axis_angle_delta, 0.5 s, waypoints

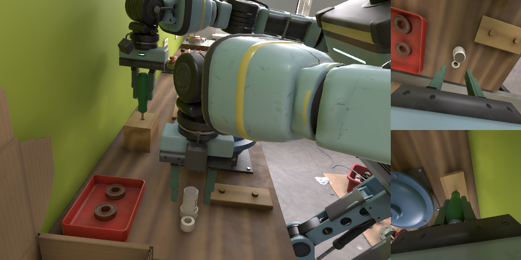R 637 -38 141, 1 -1 -100, 100 -5 1, 27. L 486 271 73, 1 -1 -100, -100 -3 -1, 45. Base. Camera 484 689 387, 1 -91 -42, -99 -5 9

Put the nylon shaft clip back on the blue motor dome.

right position: 0.0 0.0 0.0; gripper: 0.0
left position: 0.1 0.1 -5.7; rotation: -0.03 -0.24 -0.97 0.4
